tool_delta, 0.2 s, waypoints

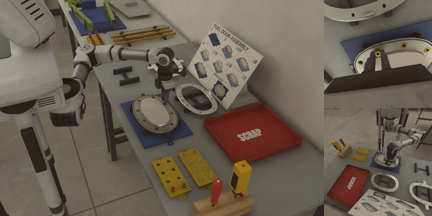R 21 868 1170, 0 100 0, 40 0 -91, 16. Base. Camera 1788, 1 62 79, 100 -1 0

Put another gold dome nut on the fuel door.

R500500506500499500484 B500500500
